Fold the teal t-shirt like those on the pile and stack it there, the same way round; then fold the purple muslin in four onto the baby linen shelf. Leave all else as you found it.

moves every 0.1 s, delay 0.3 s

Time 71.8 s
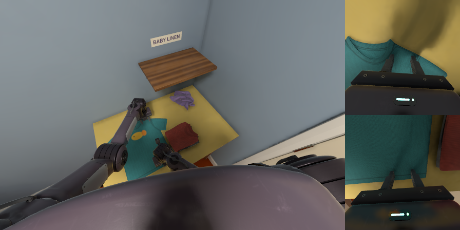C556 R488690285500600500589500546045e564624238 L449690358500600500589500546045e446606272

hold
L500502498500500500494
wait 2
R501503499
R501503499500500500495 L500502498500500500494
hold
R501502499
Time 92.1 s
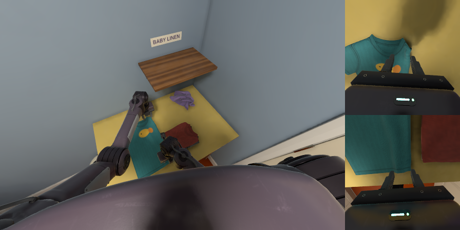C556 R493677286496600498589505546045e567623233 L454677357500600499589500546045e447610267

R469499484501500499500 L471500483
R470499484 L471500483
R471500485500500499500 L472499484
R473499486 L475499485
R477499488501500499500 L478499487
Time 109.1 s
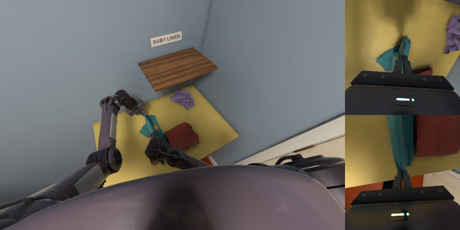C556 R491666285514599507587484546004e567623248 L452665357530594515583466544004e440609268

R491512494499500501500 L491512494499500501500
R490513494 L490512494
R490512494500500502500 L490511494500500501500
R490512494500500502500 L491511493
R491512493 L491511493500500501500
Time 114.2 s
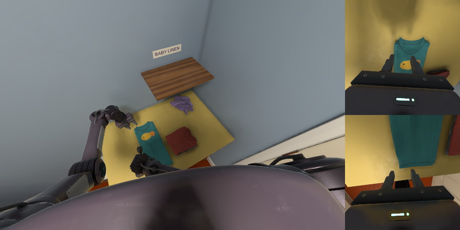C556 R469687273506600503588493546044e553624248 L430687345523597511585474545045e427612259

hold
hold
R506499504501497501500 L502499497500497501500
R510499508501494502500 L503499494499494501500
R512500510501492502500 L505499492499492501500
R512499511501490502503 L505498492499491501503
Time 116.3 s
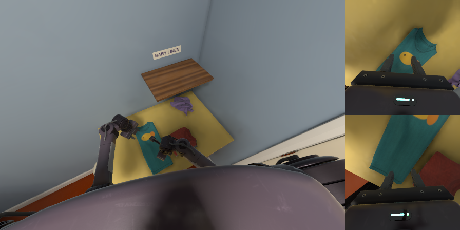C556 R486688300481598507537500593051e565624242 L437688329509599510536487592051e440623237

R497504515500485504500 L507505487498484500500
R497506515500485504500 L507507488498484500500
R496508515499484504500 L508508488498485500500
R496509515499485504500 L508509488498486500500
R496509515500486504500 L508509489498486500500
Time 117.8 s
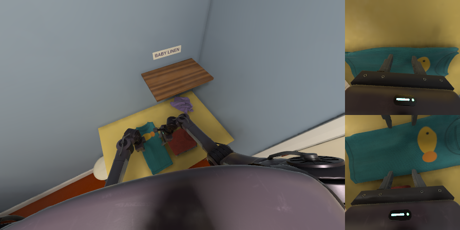C556 R479701324463592484461500592051e549617274 L448701313504600503460499592052e444624223

hold
hold
hold
hold
L500499500
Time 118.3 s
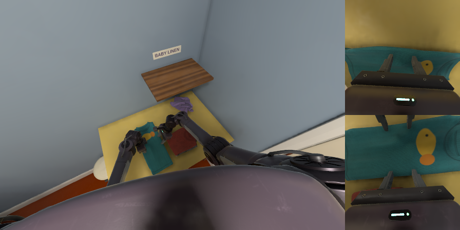C556 R478703326463591481454500589051e546614280 L450703311504600502454500589052e445624222

L500499500
hold
hold
R500501498 L501502499
R499504498 L501504499e497500504
R498505497 L502505500501499499500e497500504
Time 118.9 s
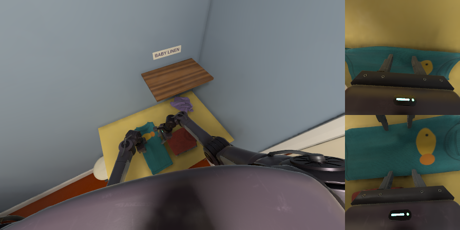C556 R478703326463591481454500589051e546614280 L449703311504600502454500589052e445624222

R498505497500500501500 L502506500
R499505497 L502506499
R499504498 L502505499
R499502498
hold
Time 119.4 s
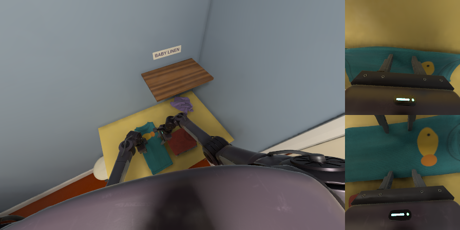C556 R477706325462591481454500589051e545614280 L450706311505600503453500589052e444624223

hold
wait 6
R500500498 L501501499
R499501498 L501503499
R499502498 L501504499
R499502499 L500504500
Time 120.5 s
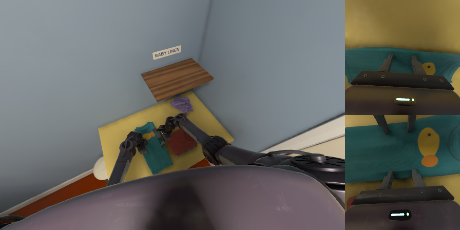C556 R477707325462591481454500589051e544614280 L451707311505600503454500589052e444624224

L500504500
R500501498
hold
hold
R501501499 L501503499
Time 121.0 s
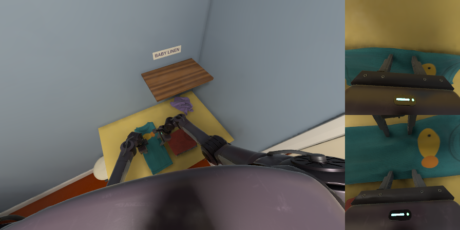C556 R476708325462591481454499589051e543613281 L451709312505600503454500589051e444624225

hold
R500501499
L500502499
hold
R501501499
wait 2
R501501499499500500494 L500502499500500500494
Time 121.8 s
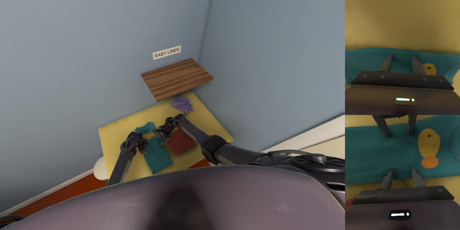C556 R476708325462591481454499589051e543613281 L450709312505600503454500589051e444624225

R501502499
L500503499
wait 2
R501502498
R501502498500500499495 L501502498500500500495
hold
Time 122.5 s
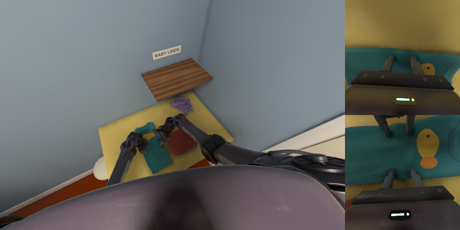C556 R476708326462590480454500589046e543613282 L450709312505600503454499589046e443624225

hold
L500503498
R501502497500500500494 L500503498500500500494
hold
hold
hold
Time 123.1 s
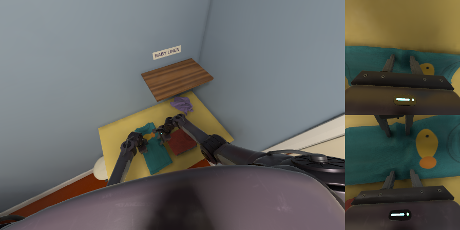C556 R475708326462591481454500589041e543613282 L451709312505600503454499589041e443624225

R501502498500500499495 L500503498500500500495
hold
hold
R501503498499500500500
R501502498499500500494 L500503498499500499494
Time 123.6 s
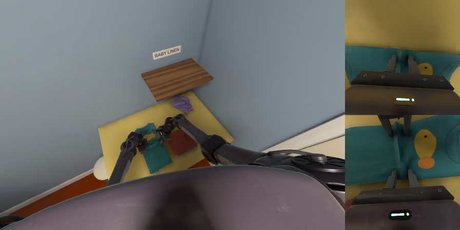C556 R475708325462591481454500589031e543613282 L451709312504600504454499589031e443624225

hold
L500503498500500500500
hold
R502503498500500500495 L500502498500500500494
hold
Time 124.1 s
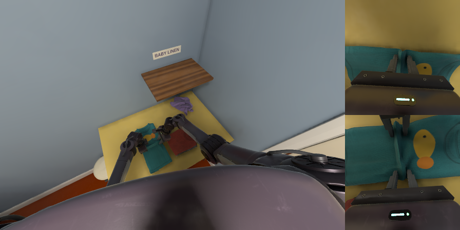C556 R475708325462590480454500589025e542613282 L450709312505600503454500589026e444624225

hold
L500503499
R502502498500500499493 L500503498500500500494
hold
hold
R501503498
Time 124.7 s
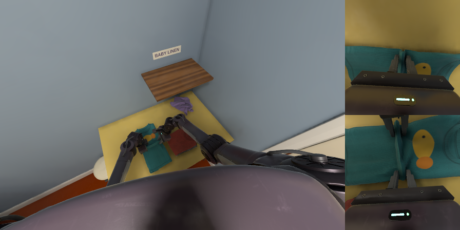C556 R475708325462590480454500589021e542613282 L451709312505600503454499589020e444624225

R501502498500500500495 L500503498499500500495
hold
hold
hold
R501503499500500499496 L500502498500500500495
hold
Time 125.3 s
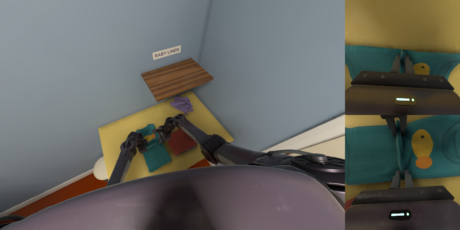C556 R475708325462590480454500589011e542613282 L450709312505600503454500589011e444624225

R501502498
L500503498
hold
hold
hold
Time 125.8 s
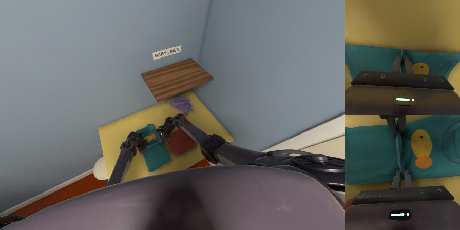C556 R475708325462591480454500589009e542613282 L451709312505600503454499589008e444624225

hold
hold
R501503498
hold
hold
hold
R501502499
hold
hold
hold
hold
R501503498
hold
hold
R501502499
hold
R501503498
hold
hold
hold
hold
R501502499
hold
hold
hold
R501503498
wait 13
R501502498
hold
hold
R501503498
hold
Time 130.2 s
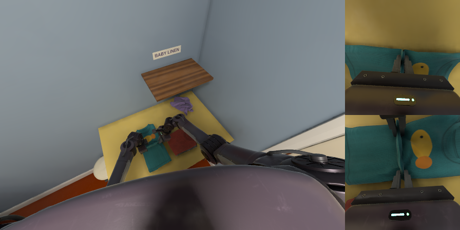C556 R475708325463591480454500589008e542613282 L451709312505600503454499589008e444624225

hold
hold
R501502499
hold
R501503498
hold
hold
R501502498
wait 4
R502498499 L500499498
R502494498 L500495498
R501491498 L501491499
R500489499 L501488498
R501487498 L501487498
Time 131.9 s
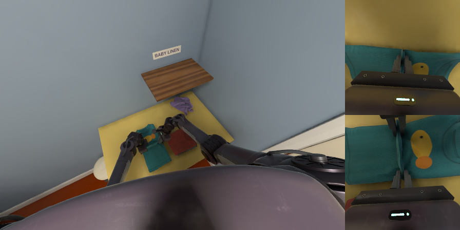C556 R476708325463591480454500589008e543613281 L451709312505600503454500589008e444624224

R501486498 L500487499
R501486499 L500486499
R501486499 L500485499
R501485499 L501484499
R501484498 L501484498
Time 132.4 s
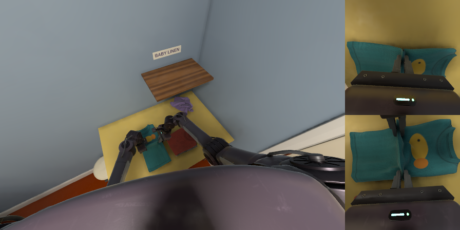C556 R476701324463591480454500589008e546615279 L451702311505600503454500589008e445624221

R501482498 L501483498499500500500
R501482497 L501482498
R501482497 L501481498
R501482497 L501481498
R501481498 L501481498
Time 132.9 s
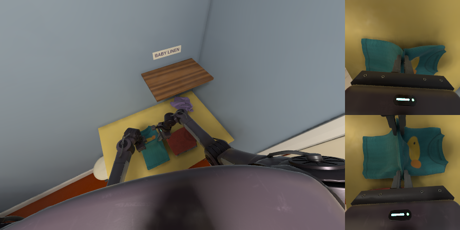C556 R476693324463591480454500589008e547616277 L451694311505600502454500589008e447624220

R501481497 L501481497
R501480497 L501480497
R501479498501501500500 L501480497
R499480501502501501500e516492518 L502484497
R501486497500500500500e532484533 L502487497
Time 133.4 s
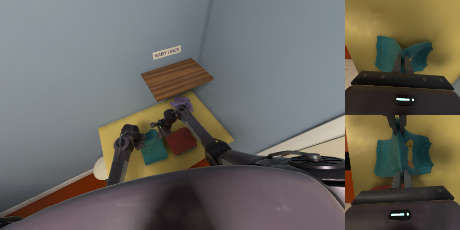C556 R477682323463591480454500589008e547617276 L451683310505600502454500589008e449624218

R505491495498500500500e525486526 L502489497
R505489495e514491515 L502487497
R502483495e513489515 L502483496
R502481494e514486518 L502481495
R503482494e514486517 L502482494
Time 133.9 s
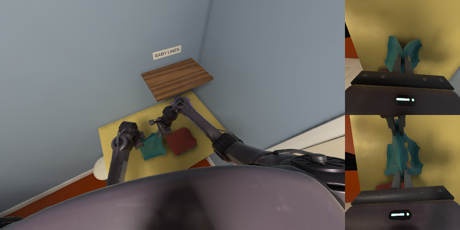C556 R477675322462591481455500589008e556613284 L452675309505600502454500589008e450624217

R503482495e512487515 L502483495
R502483495e510487513 L503483495
R502484495e509488512 L503484495
R503485494500501500500e509490510 L502485495
R503486494e508491508 L502486494500501500500e505500502
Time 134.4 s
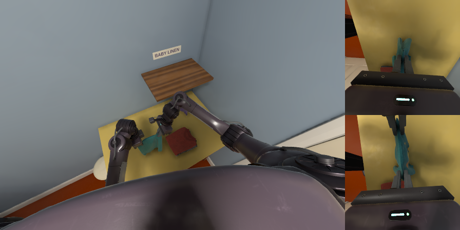C556 R479664320462591481455500589008e566605293 L453665307505600502454500589008e452624216

R503487494e507491507 L502487494e505499501
R503487494500501500500e506491507 L502488495500501500500e504499502
R502488494e506492506 L503488495e503500502
R503490494e505493505 L503489495500501500500e502500502
R503490494499500500500e504494504 L502490495e502500502
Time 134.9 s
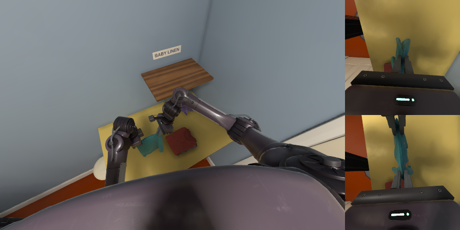C556 R480658317462591481455500590008e570601296 L454658304505600502455500589008e454623215

R502491494e504494504 L502491496500501500500e502500502
R502492494500501500500e504494503 L502492496e502500502
R502493496e503496502 L501494496e501500501
Re500498502 Le501500502
R500499498
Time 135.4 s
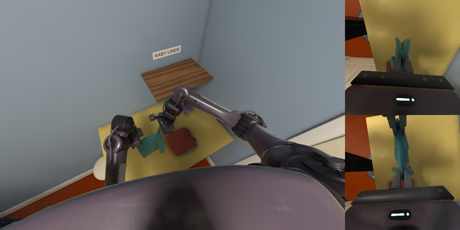C556 R481652314462590481456500590008e573597298 L455652302505600502456500590008e455623214

hold
hold
hold
hold
L500499498
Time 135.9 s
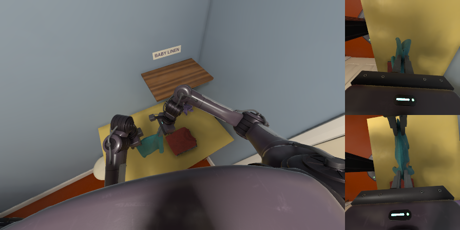C556 R482650313462590482457500590008e575597298 L456651302505600502457500590008e456623214

hold
L500500498
hold
hold
hold
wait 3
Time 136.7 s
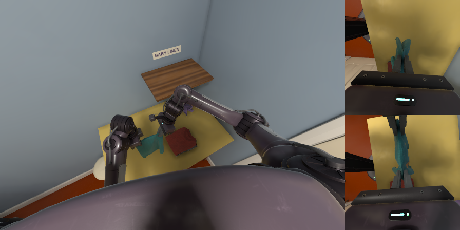C556 R482651313462590482457500590008e575597298 L456651301505600502456500590008e456623214

hold
L500499499
hold
B500500498
B500500489
B500500476
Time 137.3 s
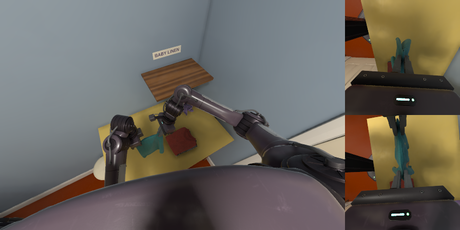C556 R482651314462590482457500590008e575597298 L456651301505600502456500590008e456623214

B500500462
B500500450
B500500440
B500500433
B500500430
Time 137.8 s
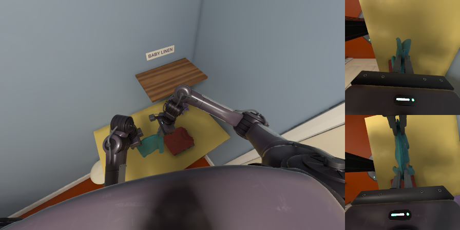C556 R482651313462591482457500590008e577597297 L456651301505600502456500590008e456623215

B500500428
B500500430
B500500435
B500500442
B500500452
